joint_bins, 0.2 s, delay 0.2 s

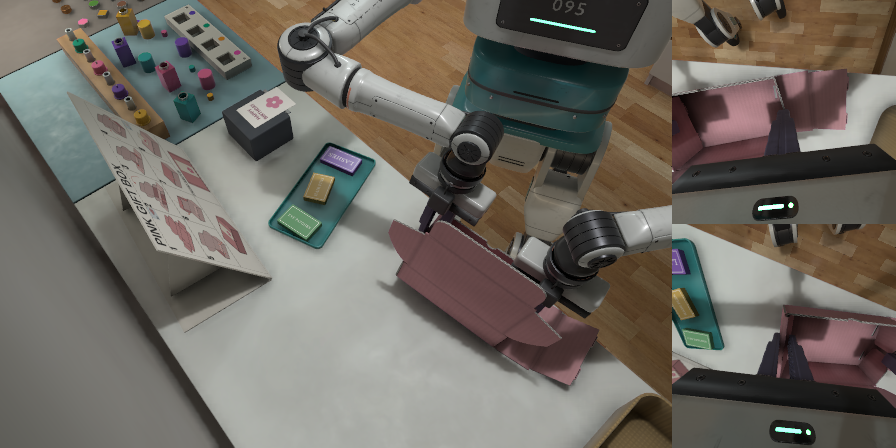R joints 83 26 -92 109 -103 95 -82, 413 -106 91, 8 -15 -98, 28 95 -13, 16. L joints 83 28 -94 89 -93 79 -134, 482 93 62, -2 -9 -100, 27 96 -9, 0. Torso joints 353. Base. Camera 932 -30 910, -49 -25 -84, -39 92 -5

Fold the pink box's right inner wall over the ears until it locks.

128 126 128 124 131 130 125 36 128 128 128 128 128 128 128 0 128 128 128 128
